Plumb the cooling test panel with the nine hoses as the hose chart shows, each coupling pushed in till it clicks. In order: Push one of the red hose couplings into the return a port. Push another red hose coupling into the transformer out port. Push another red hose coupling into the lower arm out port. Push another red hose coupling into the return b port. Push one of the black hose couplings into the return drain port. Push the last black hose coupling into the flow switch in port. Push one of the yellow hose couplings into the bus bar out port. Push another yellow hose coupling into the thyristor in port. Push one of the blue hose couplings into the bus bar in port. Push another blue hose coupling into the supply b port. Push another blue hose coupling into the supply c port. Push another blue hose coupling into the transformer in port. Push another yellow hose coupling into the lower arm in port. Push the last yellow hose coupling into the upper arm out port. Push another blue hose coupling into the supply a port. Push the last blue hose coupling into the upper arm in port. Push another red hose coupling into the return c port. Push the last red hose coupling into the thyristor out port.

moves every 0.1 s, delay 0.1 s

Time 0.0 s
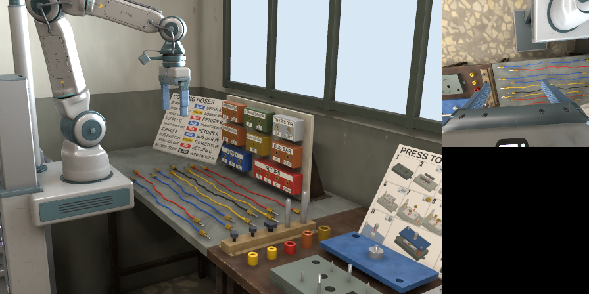C515 R467563586500600500449500586110e381487590

hold
B495500500
B483500500
B471500500
B467500500
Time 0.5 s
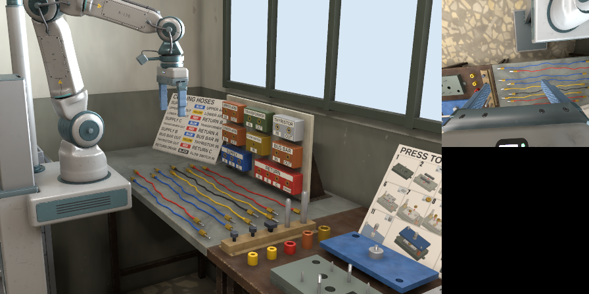C515 R464563584500600500449500586110e379487589

B475500500
hold
hold
hold
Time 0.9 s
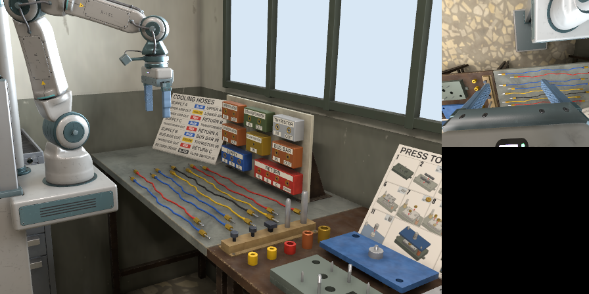C515 R456563579501600500449500586110e370487583

hold
hold
hold
hold
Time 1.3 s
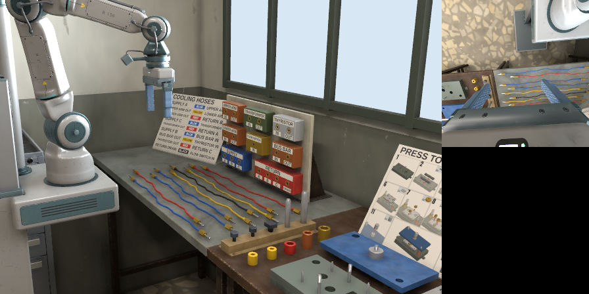C515 R457563580500600500449500586110e370487583

hold
hold
R500503500
R500508500e500508500
R500514500e500515500
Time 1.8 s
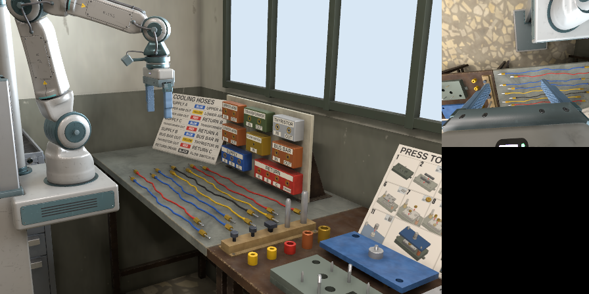C515 R457564580500600500449500586110e370487584

R500519500e500521500
R500523500e500521500
R500527500e501521501
R500525500e501521501
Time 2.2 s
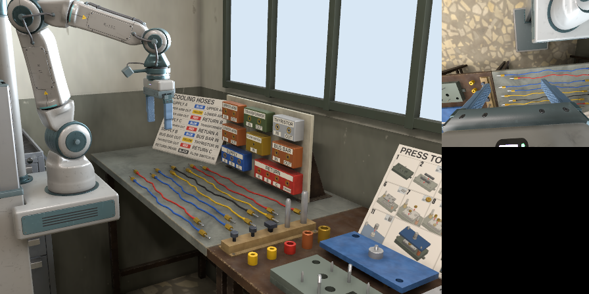C515 R457573580500600500449500586110e371494584

R500522500e500522500
R500521500e499522499
R500522500e500522500
R500522500e500522500
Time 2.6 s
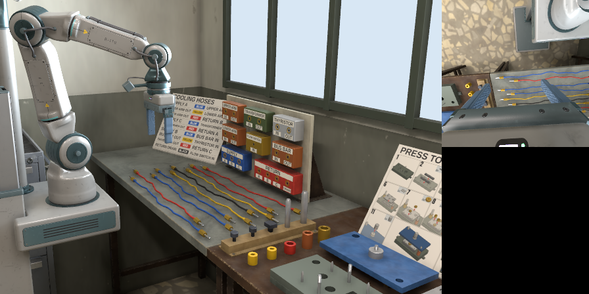C515 R457582580500600500449500586110e371503584

R500522500e500522500
R500520500e500522500
R500521500e500522500
R500521500e500522500
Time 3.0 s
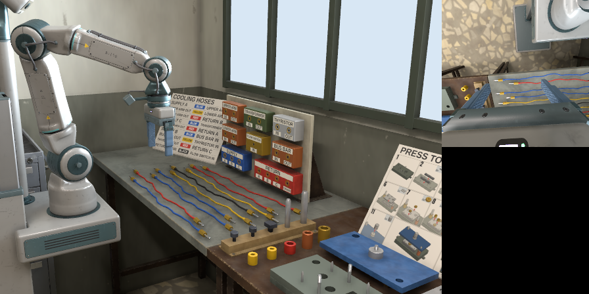C515 R457591580500600500449500586110e371512584

R500522500e500522500
R500522500e500522500
R500522500e500522500
R500522500e500522500
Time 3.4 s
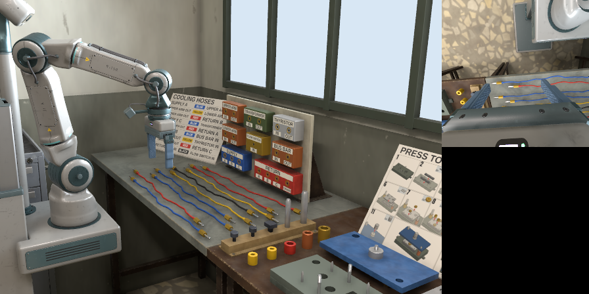C515 R457600580500600500449500586110e371521584

R500521500e500522500
R500518500e499522499
R500512500e498519499
R500506500e499511499
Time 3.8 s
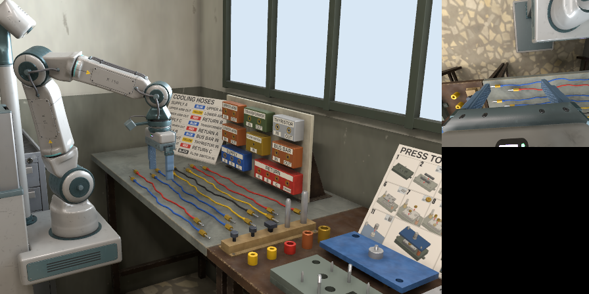C515 R457609580500600500449500586110e371530584

hold
hold
hold
hold
R517496516503500495460
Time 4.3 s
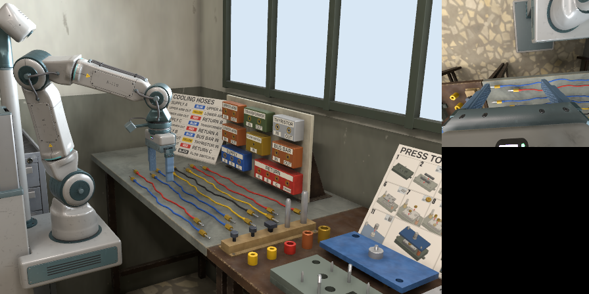C515 R457609580500600500449500586110e370533583

R534491531506500489460
R543488540508500487460
R542488539508500487460
R542487539508500486465
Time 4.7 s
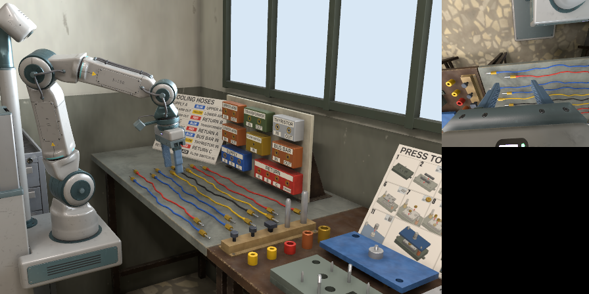C515 R468606590512599507448500586061e374532586

R542487540508500486500
R542487539509500486500
R543487539509500486500
R543486539508500486500
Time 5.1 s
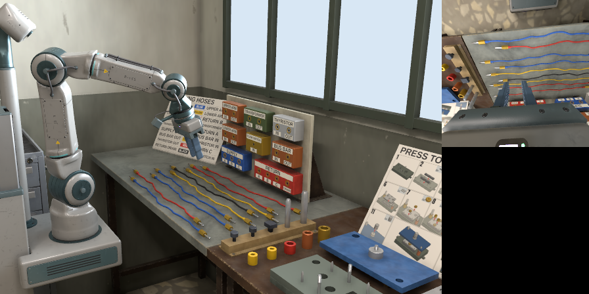C515 R485601606530594518448500586026e381531591

R540486537508500487500
R526492524505500491500
R510497509
hold
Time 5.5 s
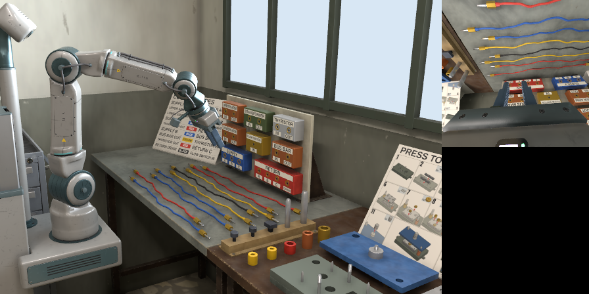C515 R500596620544586526448500586026e387531598

hold
R494506491501507500500
R488511483501515500500
R489512481500519500500
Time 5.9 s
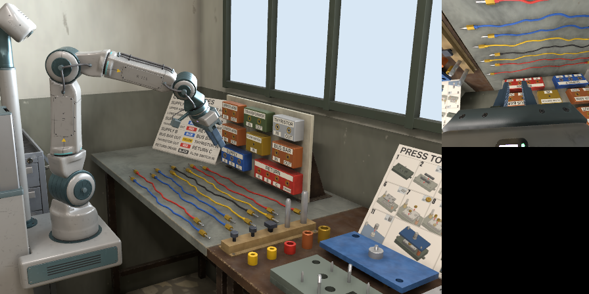C515 R499597619546585525451500587026e386531596

R497513486500519500500
R506515491500519500500
R512515494500519500500
R517515498499519500500
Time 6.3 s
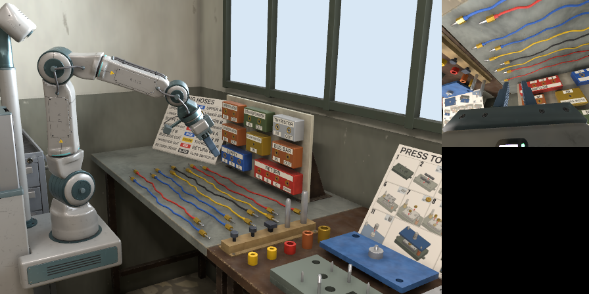C515 R498602613551585513477499597026e383531595

R520515500499520500500
R521514500500520500500
R522513501500519499500
R523514502500519499500
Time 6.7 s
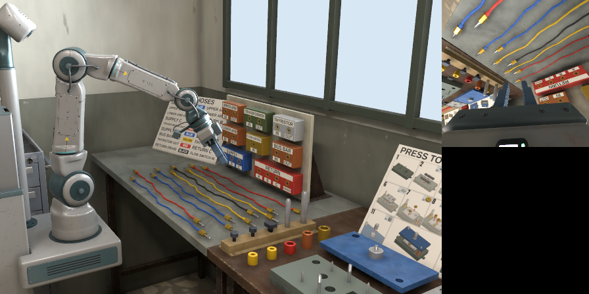C515 R505608612553585498505500600026e391531604

R524515504500519500500
R525515504500520500500
R525514504500520500500
R525514504500519499500
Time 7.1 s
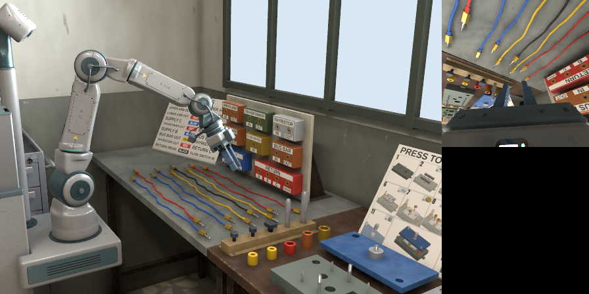C515 R515614613550585483532500595026e404533615

R526514504500519499500
R526515504500519500500
R526515504500519500500e533525534
R525517504500519500500e534528533
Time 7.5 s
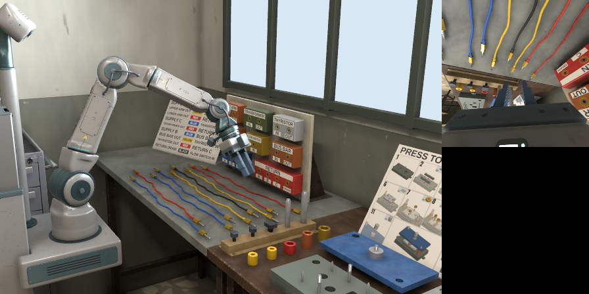C515 R526620615544585470557500582026e417540628

R525519505499519499500e535530529
R525523504499519499500e536533524
R524528504500516500500e535535520
R519533503500510500500
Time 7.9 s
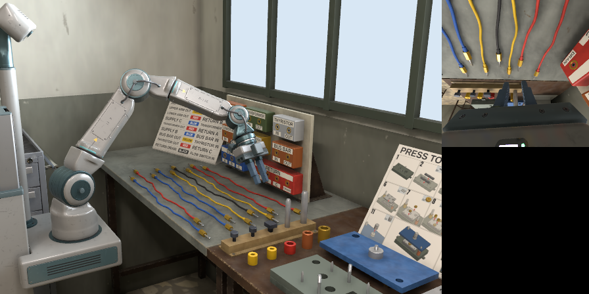C515 R536628617534585459577500564026e432553640

R512534501
R505522500
hold
R500500499
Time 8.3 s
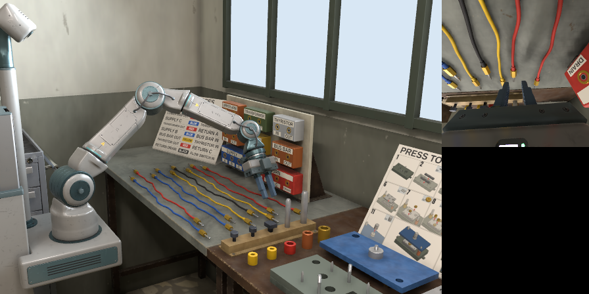C515 R542641618530585456582500557026e441563645

hold
R500502500500501500500
R500510497500503500500
R501519494500506500500
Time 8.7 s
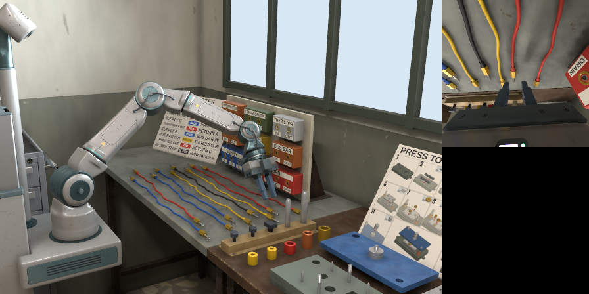C515 R542641618530585456583500556026e441563645

R502522494501505500500
R501519496501503500500
R500515499
R500513500
